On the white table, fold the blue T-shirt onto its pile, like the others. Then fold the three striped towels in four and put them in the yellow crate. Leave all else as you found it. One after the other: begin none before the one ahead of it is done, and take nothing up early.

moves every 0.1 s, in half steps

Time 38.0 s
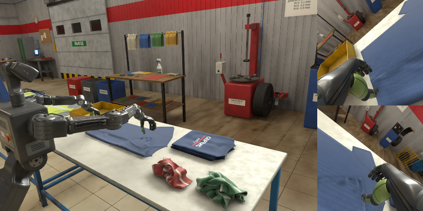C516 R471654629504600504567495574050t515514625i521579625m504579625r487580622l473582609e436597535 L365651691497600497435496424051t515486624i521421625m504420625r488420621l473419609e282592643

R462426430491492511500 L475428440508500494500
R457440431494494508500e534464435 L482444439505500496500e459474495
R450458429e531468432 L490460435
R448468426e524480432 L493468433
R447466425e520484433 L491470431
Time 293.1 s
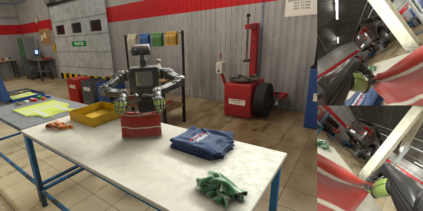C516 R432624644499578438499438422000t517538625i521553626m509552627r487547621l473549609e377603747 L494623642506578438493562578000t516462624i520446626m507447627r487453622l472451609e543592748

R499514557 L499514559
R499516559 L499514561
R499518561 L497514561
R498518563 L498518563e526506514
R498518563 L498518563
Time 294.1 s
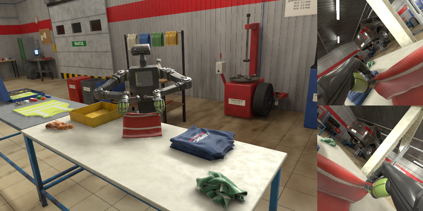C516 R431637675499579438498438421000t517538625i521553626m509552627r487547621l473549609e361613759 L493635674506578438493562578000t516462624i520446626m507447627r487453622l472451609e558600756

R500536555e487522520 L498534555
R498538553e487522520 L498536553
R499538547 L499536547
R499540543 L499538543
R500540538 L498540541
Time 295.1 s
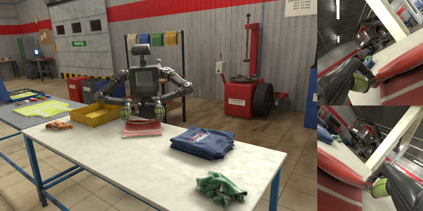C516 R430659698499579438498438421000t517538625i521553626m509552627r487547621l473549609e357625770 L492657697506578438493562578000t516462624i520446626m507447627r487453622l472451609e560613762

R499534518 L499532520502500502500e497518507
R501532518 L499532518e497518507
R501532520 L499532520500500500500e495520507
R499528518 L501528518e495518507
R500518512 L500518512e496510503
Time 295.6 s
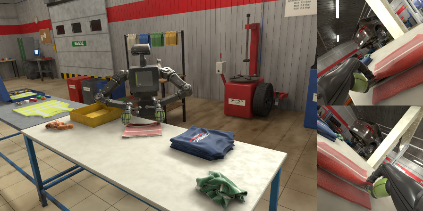C516 R430668703499579438498438421000t517538625i521553626m509552627r487547621l473549609e357629774 L492667702506579439493562578000t516462624i520446626m507447627r487453622l472451609e559618764

hold
R500498502
hold
hold
R499496504502500502500t503536481i498479490 L501496504502500500500t503465482m498513493
R499496506504500501500t501523490i499491496m496497497r499509502l497508502 L501496506504500499500t501479491i500509496m497504497r499491502l497492502
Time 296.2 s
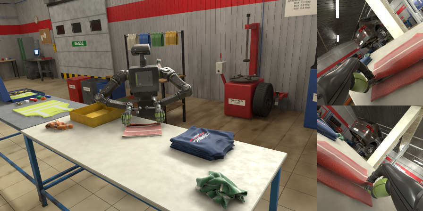C516 R430669704499579439499439421000t517538625i521553626m509552627r487547621l473549609e357629774 L492667703506579439493561579000t516462624i520446626m506447627r487453622l472451609e559619764

R501496506504500499500t499494499i500513500m496514499r499520502l496523503 L501494506504500501500t499508500i501485501m498488500r498477502l497479503
R501494504504500499500t498474500i501525500m497530499r500536501l499531501 L501494504504500501500t499527500i501475500m499470499r499471500l500466500
R499494504504500499500t499468500i500527499r500524500l502524499 L501494504504500501500t499532501i500473499m500470500r500474498l503473498
R499494506506500499500t499477500i499520499m499515499r502512498 L499494506506500501500t500522500i500482498m500483499r502485498
R501494506506500501500t500491500i499508499m499507499r501506498l502506498 L499494506506500501500i500493499m500494499r502492499l502494498
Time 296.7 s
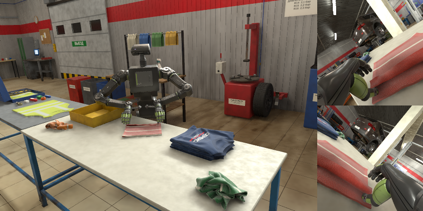C516 R430668705499582443498443418055t515512624i521582626m504581626r487580623l471582611e357628774 L492666704505582443492557582056t515488625i521417626m504417626r486419622l472416610e560617764

R501496506506500501500t500496500l501505498 L501494506506500499500t500504500
R501496506506500499500t500497500m500502500 L501496506506500499500t500503500
R499494506506500499500t500497500 L501496506506500501500
R501494506508500501500 L499494506506500501500
R501492506508500501500 L499492504508500501500
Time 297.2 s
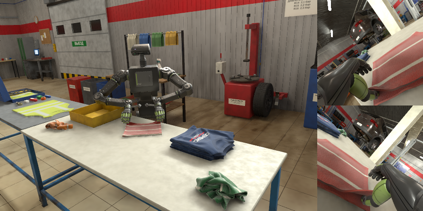C516 R430667706499586448499448414061t515508624i521584625m504584625r487585621l472587609e356626773 L492666705505585448492552585061t515492624i521416625m504416625r488416622l473413609e560616764

R501492504508500499500t500501500 L501492504508500501500t500499500
R501492504508500499500 L503492504508500501500
R501492506508500501500e498486490 L501492504508500501500
R499492504510500500500 L501490504510500500500
R498486502514500500500 L500486502512500500500
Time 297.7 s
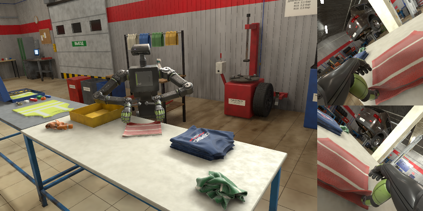C516 R430666707499590455499455410061t515509624i521584625m504584625r487585621l472587609e356624771 L492664706504590456492544589060t515491624i521416625m504416625r488415622l473413609e561613764

R500478500516500500500 L500480500514500502500
R500474498516500500500 L500476500516500502500
R500476500516500500500 L502476500516500502500
R500476500516500500500 L502476500516500502500e500470490
R500476500514500500500 L500476500516500502500
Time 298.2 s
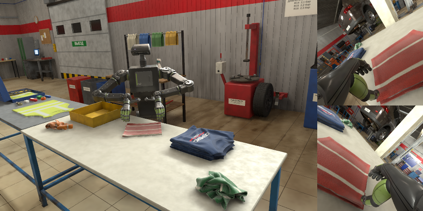C516 R430661707500595470499470405061t515509624i521584625m504584625r487585621l472587609e355619768 L492659706502595470491530595060t515491624i521416625m504416625r488415622l473413609e563607762

R500484500510500500500 L500484500
hold
hold
hold
R509474491502502500500t500498500i500503500m500503500r500502500l501500501 L509474482502506500500t500502500i500497500m500497500r500497500l500500501
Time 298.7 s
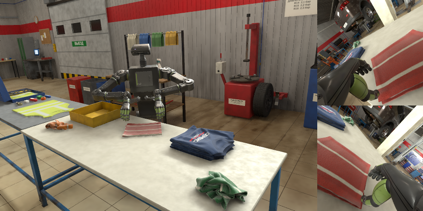C516 R430658707499597475498475403061t515509624i521584625m504584625r487585621l472587609e355617767 L492657706502597474492526596060t515491624i521416625m504416625r488415622l473413609e563605761

R519452477504502499500 L519452463506512499500
R522442470506502499500i500502500l500502500 L524442456506514499500i500498500
R522442470506504501500e528468461 L524444456506514501500l500498500
R520442473506504501500 L522444456506512501500
R520442473506502499500 L522442458506512499500
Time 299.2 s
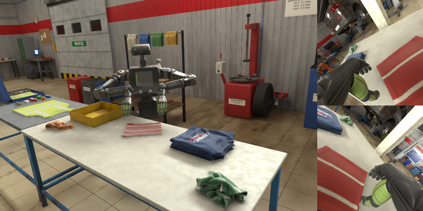C516 R435643699499598481496481402065t515507624i521587625m504587625r487587621l472589609e362610758 L498642693499598480504520598065t515493624i521413625m504413625r488413622l473411609e568595763

R520442473506502499500 L522442458506514499500
R518442473506502499500 L522444456506514499500
R518442473506502499500 L522444456506514499500e497462494
R518446475504502499500 L518446461504512499500
R512466486502502500500 L512464476502506500500
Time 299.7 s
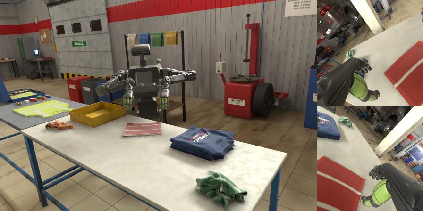C516 R441629691499599486494486401065t515507624i521587625m504587625r487587621l472589609e371603750 L503627682498599486516515598065t515493624i521413625m504413625r488413622l473411609e568586763

hold
L498498502500500500500
hold
hold
R498498500
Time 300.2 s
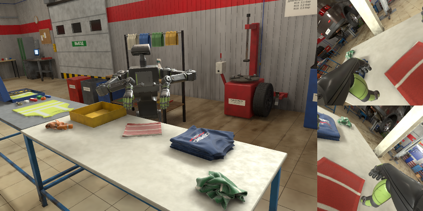C516 R441629691499599486494486401065t515507624i521587625m504587625r487587621l472589609e372603750 L503627682498599486517514598065t515493624i521413625m504413625r488413622l473411609e568585762

hold
L498500502
hold
hold
hold
B500501499
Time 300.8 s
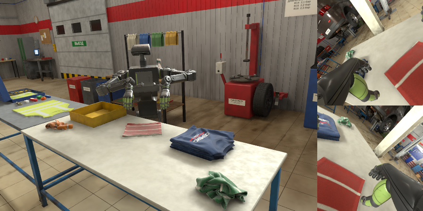C516 R441629691499599486494486401065t515507624i521587625m504587625r487587621l472589609e372602750 L503628682498599486517514598065t515493624i521413625m504413625r488413622l473411609e568585762

B500505495
B501510490
B501515484
B501520479
B501525473
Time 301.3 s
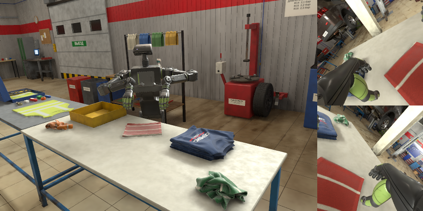C516 R440629692499599486488486402065t515507624i521587625m504587625r487587621l472589609e374603754 L502627679497599486522514596065t515493624i521413625m504413625r488413622l473411609e571585757

B502530468
B502534464
B502539460
B503543455
L503498501 B504547450
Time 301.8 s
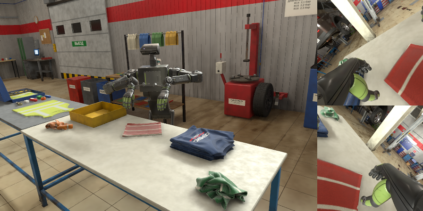C516 R440629695497599486473486405065t515507624i521587625m504587625r487587621l472589609e384603765 L499627673495599487537514592065t515493624i521413625m504413625r488413622l473411609e579585740

B504549447
B504553443
B504556440
B505559438
B505561436
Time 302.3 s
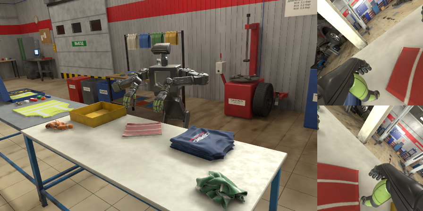C516 R440629700494599487452486413065t515507624i521587625m504587625r487587621l472589609e401603780 L493627665492599488557514581065t515493624i521413625m504413625r488413622l473411609e586585713

B506563433
B506564432
B506566430
B506567429
B506567429
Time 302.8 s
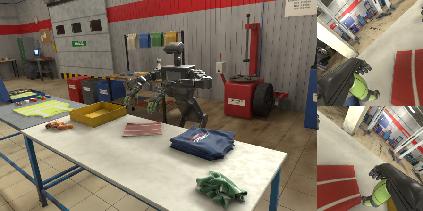C516 R443629704490599490431486429065t515507624i521587625m504587625r487587621l472589609e425603793 L484627657489599491576514564065t515493624i521413625m504413625r488413622l473411609e586585679

B507567429
B507567429
B506565431
B505564432
B505562433
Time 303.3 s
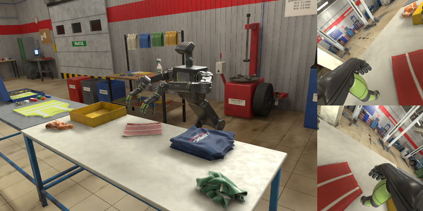C516 R446629708488599493415486450065t515507624i521587625m504587625r487587621l472589609e453603798 L473628651487599494590514541065t515493624i521413625m504413625r488413622l473411609e577585646

B506560435
B505558439
B504556442
B504552444
B504549448
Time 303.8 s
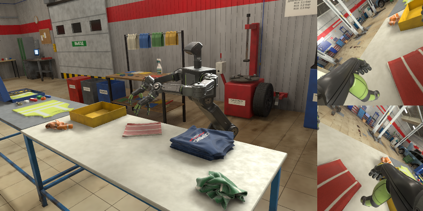C516 R449629711486599496406486470065t515507624i521587625m504587625r487587621l472589609e477603797 L463628649486599497597514520065t515493624i521413625m504413625r488413622l473411609e563585620

B504545452
B503542456
B502537460
B502533465
B502528471
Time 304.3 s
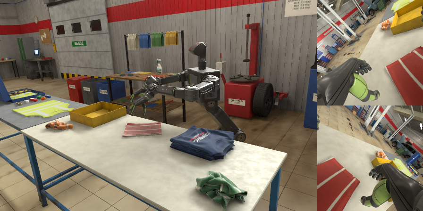C516 R451629712486599498402486485065t515507624i521587625m504587625r487587621l472589609e493603793 L456628649486599499599514505065t515493624i521413625m504413625r488413622l473411609e549585605

B501523476
B500518480
B500513486
B501508491
hold
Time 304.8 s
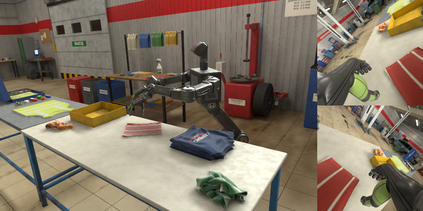C516 R452629713486599499401486491065t515507624i521587625m504587625r487587621l472589609e499603791 L453627650486599500599514499065t515493624i521413625m504413625r488413622l473411609e543585599

hold
hold
hold
hold
hold
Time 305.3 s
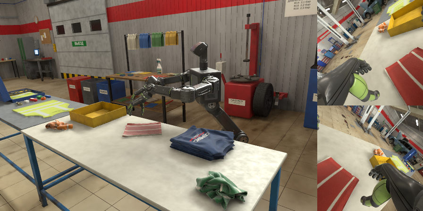C516 R452629713486599498401486491065t515507624i521587625m504587625r487587621l472589609e499603790 L453627650486599500599514499065t515493624i521413625m504413625r488413622l473411609e543585599

hold
hold
hold
R482520500500500496500t500505500i500495500m500490500r500495500l500490500 L480520510500502496500t500495500i500505500m500505500r500510500l500510500
R462544498500498490500 L458544518500504492500
R454554498502498488500t500505500i500495500m500495500r500495500l500498499 L448554524498504488500t500495500i500505500m500505500r500505500l500503499
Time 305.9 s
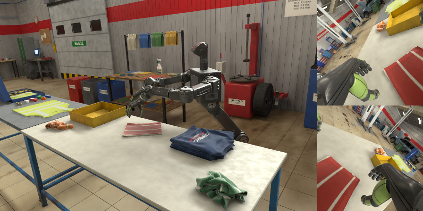C516 R448634713490599499401490490056t515510624i521583625m504579626r487583621l473580610e499604789 L448632651489599501599511497058t515489624i521417625m504417625r488420622l473420610e538587602

R454552498502498490500t500504500i500495500m500497500r500495500l500499500 L448552522498504488500t500496500i500505500m500505500r500502500l500501500
R456550498500498490500t500504500i500495500r500495500l500499500 L450550522500504490500t500496500i500505500m500505500l500501500
R458550498500500490500t500504500 L452548522500504492500t500501500i500501500m500501500
R458550498500500492500t500507499i500496499m500498499 L452548522498504492500t500491499i500504500m500502500
R458550498500498492500t500502500i500499500m500500499 L450550520498504492500t500497500i500501500
